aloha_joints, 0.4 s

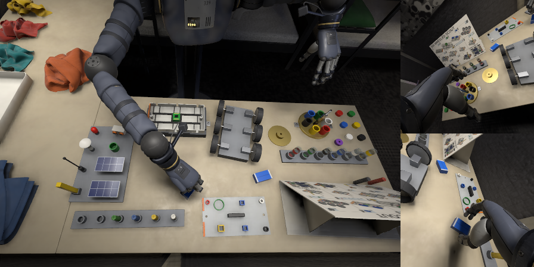R joints 78 29 -80 60 89 -53 -17, 706 -148 75, -1 0 -100, 73 68 0, 48, tips 15 15 124, 24 78 125, 6 78 125, -10 40 66, -22 39 59. L joints 95 89 -72 129 80 -79 41, 430 354 253, 0 0 -100, -100 0 0, 96, tips 15 12 123, 21 -106 124, 4 -106 125, -13 -107 122, -28 -104 102. Torso joints 702. Base. Camera 864 -182 744, -44 15 -89, 20 98 6
[1.656, 1.550, -1.260, 2.257, 1.402, -1.386, 0.721, 1.00, 0.015, 0.012, 0.123, 0.021, -0.106, 0.124, 0.004, -0.106, 0.125, -0.013, -0.107, 0.122, -0.028, -0.104, 0.102, 1.360, 0.508, -1.394, 1.043, 1.554, -0.918, -0.292, 0.50, 0.015, 0.015, 0.124, 0.024, 0.078, 0.125, 0.006, 0.078, 0.125, -0.010, 0.040, 0.066, -0.022, 0.039, 0.059, 0.702, 0.000, 0.000, 0.000]

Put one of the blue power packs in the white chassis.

[1.658, 1.550, -1.259, 2.257, 1.404, -1.388, 0.720, 1.00, 0.015, 0.012, 0.123, 0.021, -0.106, 0.124, 0.004, -0.106, 0.125, -0.013, -0.107, 0.122, -0.028, -0.104, 0.102, 1.346, 0.432, -1.393, 0.897, 1.553, -0.889, -0.330, 0.50, 0.015, 0.015, 0.124, 0.024, 0.078, 0.125, 0.006, 0.078, 0.125, -0.010, 0.041, 0.066, -0.021, 0.039, 0.060, 0.702, 0.000, 0.000, 0.000]
